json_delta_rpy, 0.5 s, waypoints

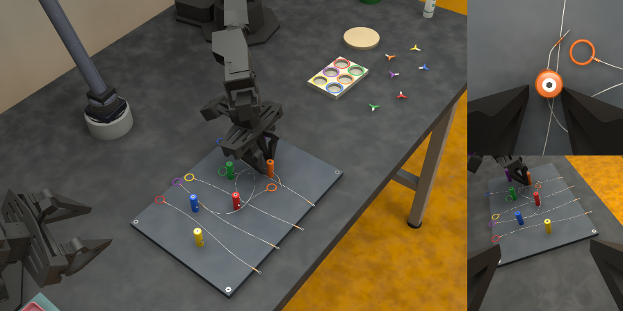R 306 -329 193, 30 76 -58, 91 -40 -6, 66. L 383 29 19, 23 -3 -97, -10 -99 1, 24. Camera 759 -598 819, -40 56 -72, 85 52 -7

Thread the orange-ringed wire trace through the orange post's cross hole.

{"right": {"position": {"x": 0.2, "y": 0.2, "z": -0.1}, "rotation": {"roll": 0.0, "pitch": -0.1, "yaw": -0.1}}, "left": {"position": {"x": 31.9, "y": -4.1, "z": 1.2}, "rotation": {"roll": -7.4, "pitch": 27.6, "yaw": -7.3}}}
